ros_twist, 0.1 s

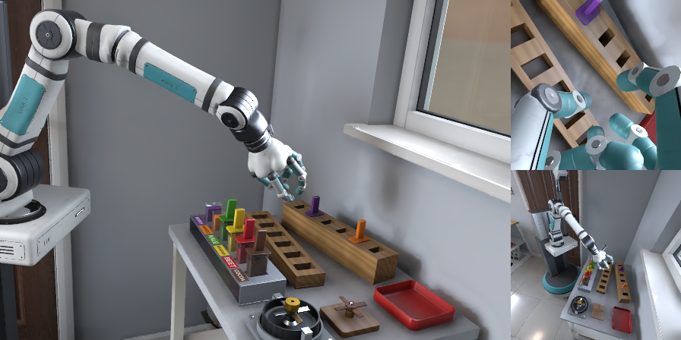R 720 40 185, 51 35 -79, 54 -84 -2, 27, tips 0 -21 147, 43 -14 147, 13 18 147, -13 18 147, 20 7 93. Base. Camera 690 -1032 559, -5 95 -30, 99 7 8

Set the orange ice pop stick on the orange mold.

twist: {linear: {x: 0.225, y: 0.022, z: -0.023}, angular: {x: -0.01, y: 0.01, z: 0.14}}
gripper: {position: 0.027}
thumb: {thumb_x: 0.000, thumb_y: 0.000, thumb_z: 0.000}
index: {index_x: 0.000, index_y: 0.000, index_z: 0.000}
middle: {middle_x: 0.000, middle_y: 0.000, middle_z: 0.000}
ring: {ring_x: 0.000, ring_y: 0.000, ring_z: 0.000}
little: {little_x: 0.000, little_y: 0.000, little_z: 0.000}
cmd_vel: {linear: {x: 0.000, y: 0.000}, angular: {z: 0.00}}
